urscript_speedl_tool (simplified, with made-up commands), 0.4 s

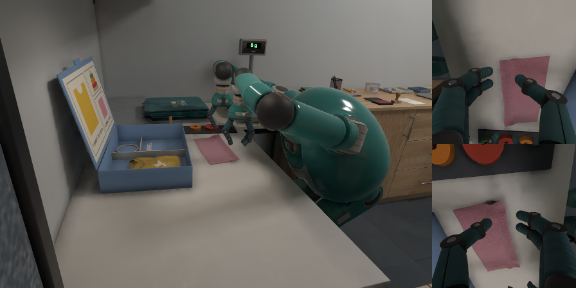R 39 412 1148, 1 100 0, 99 -1 12, 39, tips 0 -29 146, 12 28 147, -12 28 147. L 98 404 953, -1 100 0, -98 -1 -22, 35, tips 0 27 145, 12 -26 146, -12 -26 146. Base. Camera 1243, 2 40 92, 100 -4 0

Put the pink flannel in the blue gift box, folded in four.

right: speedl(in_tool([-0.025, -0.011, -0.019, 0.00, -0.01, 0.64]), a=5)
right: rq_move(175)
right: set_thumb([0.000, 0.000, 0.000])
right: set_index([0.000, 0.000, 0.000])
right: set_middle([0.000, 0.000, 0.000])
left: speedl(in_tool([0.035, 0.002, -0.053, -0.04, 0.01, 0.20]), a=5)
left: rq_move(183)
left: set_thumb([0.000, 0.000, 0.000])
left: set_index([0.000, 0.000, 0.000])
left: set_middle([0.000, 0.000, 0.000])
set_base([0.000, 0.000, 0.000])
